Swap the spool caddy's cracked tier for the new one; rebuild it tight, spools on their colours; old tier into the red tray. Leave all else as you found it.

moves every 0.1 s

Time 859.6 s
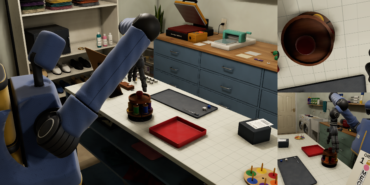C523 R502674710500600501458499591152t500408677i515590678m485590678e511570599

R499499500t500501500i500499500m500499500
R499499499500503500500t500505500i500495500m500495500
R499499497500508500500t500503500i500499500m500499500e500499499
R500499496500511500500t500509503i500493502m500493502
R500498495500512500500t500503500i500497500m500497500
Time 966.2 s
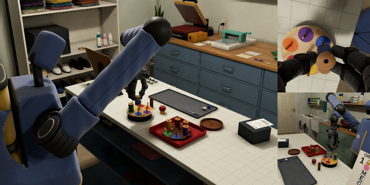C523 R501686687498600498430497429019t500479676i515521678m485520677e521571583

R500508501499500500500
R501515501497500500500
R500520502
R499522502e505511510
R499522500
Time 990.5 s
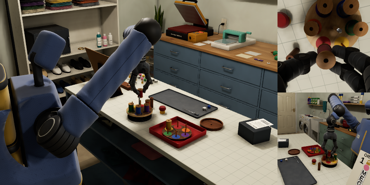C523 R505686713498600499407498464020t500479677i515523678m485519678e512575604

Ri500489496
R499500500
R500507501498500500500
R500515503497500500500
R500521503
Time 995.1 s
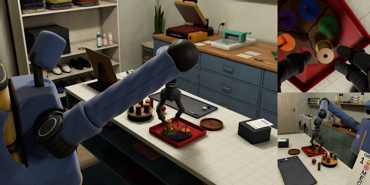C523 R543704654497600500400497508042t500467677i515532678m485531678e542585549

R497519501
R498510501
R499503500
hold
Rt500505500i500495500m500496500
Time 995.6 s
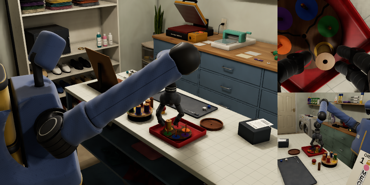C523 R543708654498600500400498508042t500467677i515532678m485531678e544588549

Rt500513500i500487500m500488500
Ri500487500m500488500
Rt500503499i500497499m500498500
Rt500506498i500496498m500497499
Rt500511495i500492496m500493497
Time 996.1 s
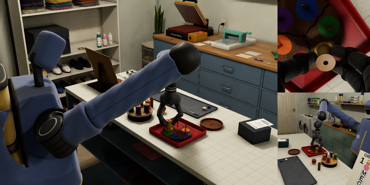C523 R543708654498600500400498508021t500478676i515522678m485523678e544588549

Rt500514494i500490496m500490496
Rt500512495i500491497
Rt500512496i500491498m500489497
hold
hold
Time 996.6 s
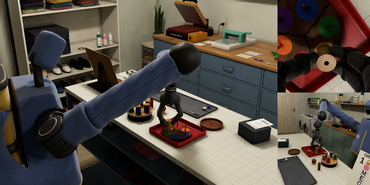C523 R543708654498600500400498508019t500479676i515520677m485522678e544588549

R499484501i500491497m500489496
R499467501
R498454500e486477493
R497449501e483474495
R493453506500501500500e483477501
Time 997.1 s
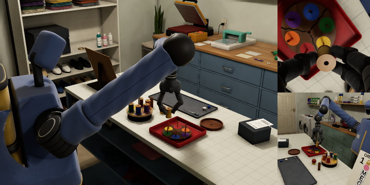C523 R543688654498600501400498508019t500479676i515520677m485521678e538579547

R488462514e479474510
R478474525499502500500e476474523
R468482535499502500500e481483533
R461489542500503500500e487494538
R458491545500504500500e488498541
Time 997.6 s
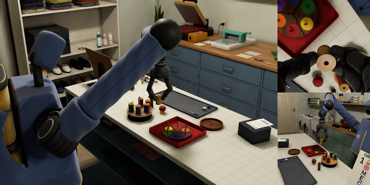C523 R528677671498600500401498513019t500479676i515520677m485521678e527568559

R456491546500504500500e487499543
R455490547501503500500e485500544
R455490547501503500500e483501544
R456491546500504500500e481502545
R458494544500504500500e481503544
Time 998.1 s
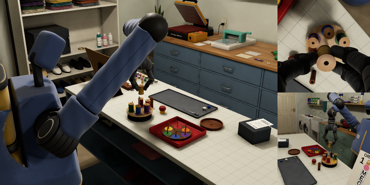C523 R505673696498600500402498520019t500479676i515520677m485521678e517567584

R462500541501503500500e483506540
R470512531
R481524519501501500500
R491530509
R496528503
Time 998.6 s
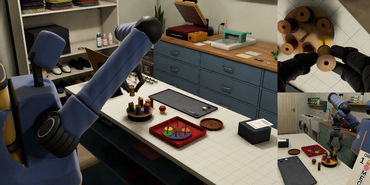C523 R494683708498600500403498522019t500479676i515520677m485521678e513573600

R498516500
R498505500
hold
hold
R501507499500500502500
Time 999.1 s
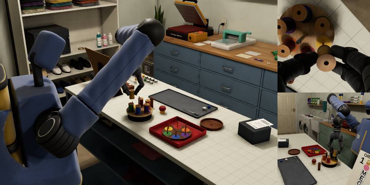C523 R493686708498600501403498522019t500479676i515520677m485521678e515576600

R501516498
R501522498500500502500e511514502
R500523499e509513504
R499522500
R498520500t500509497i500494498m500491497
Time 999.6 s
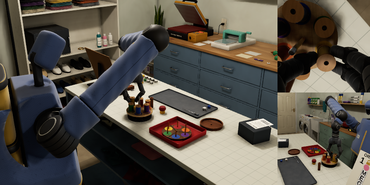C523 R494698707495600500403495522019t500479676i515520677m485521678e520582602

R498512500t500503499i500498499m500497499
R499503500t500499500i500501500m500501500
Rt500498500i500502500m500502500
Rt500497500i500503500m500503500
Rt500496500i500504500m500504500
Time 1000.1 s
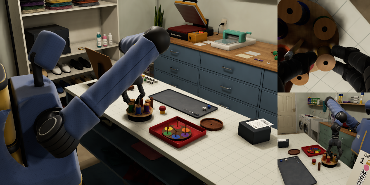C523 R494700707495600501403495522025t500476676i515523678m485524678e521584602

Rt500491500i500509500m500508500
Rm500506500
hold
hold
Rm500501500
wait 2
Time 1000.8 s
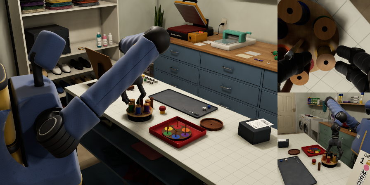C523 R494700707495600501403495522041t500467676i515531678m485531678e521584602

R499485500
R499471501
R502469503500497500500
R506477506500491500500i500501500e486486501
R515489513500482500500t500503500i500498500m500497500
